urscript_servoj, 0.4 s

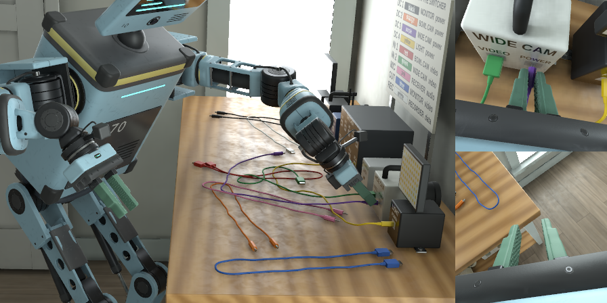R joints 130 96 -91 130 -104 56 28, 482 -414 154, 69 14 -71, 19 -98 0, 30. L joints 120 12 -100 61 -131 78 93, 746 162 51, 57 39 -72, 58 -82 2, 11. Torso joints 350. Base. Camera 1279 -1289 679, -52 79 -33, 83 56 4
servoj([2.2740, 1.6769, -1.5841, 2.2603, -1.8227, 0.9776, 0.4829]) # right
rq_move(185) # right
servoj([2.0892, 0.2027, -1.7424, 1.0585, -2.2790, 1.3659, 1.6248]) # left
rq_move(231) # left
set_torso([0.350])
set_base([0.000, 0.000, 0.0000])

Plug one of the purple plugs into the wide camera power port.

servoj([2.2729, 1.6710, -1.5852, 2.2563, -1.8246, 0.9779, 0.4851]) # right
servoj([2.0804, 0.1885, -1.7413, 0.9880, -2.2812, 1.3259, 1.5870]) # left
rq_move(255) # left
set_base([0.000, 0.000, -0.0002])
